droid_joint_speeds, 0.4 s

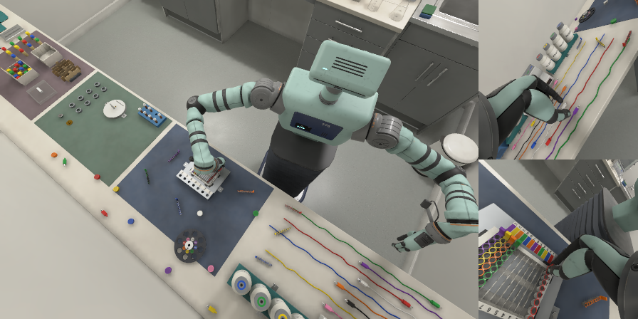R joints 33 71 -27 113 144 -131 -70, 360 -334 38, 22 -4 -97, -92 33 -23, 0, tips 13 31 105, 14 43 105, 6 37 56. L joints 7 73 30 118 122 -104 29, 397 401 201, 0 0 -100, -88 48 0, 8, tips 13 -24 105, 13 -54 105, 6 -36 62. Torso joints 239. Base. Camera 631 -79 1012, -34 -17 -92, -40 91 -2

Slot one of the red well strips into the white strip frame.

[0.15, 0.00, -0.19, -0.16, 0.22, -0.09, 0.02, 1.00, 0.000, 0.000, 0.000, 0.000, 0.000, 0.000, 0.000, 0.000, 0.000, 0.00, 0.00, 0.00, 0.00, 0.00, 0.00, 0.00, 0.89, 0.000, 0.000, 0.000, 0.000, 0.000, 0.000, 0.000, 0.000, 0.000, 0.000, 0.000, 0.000, 0.000]
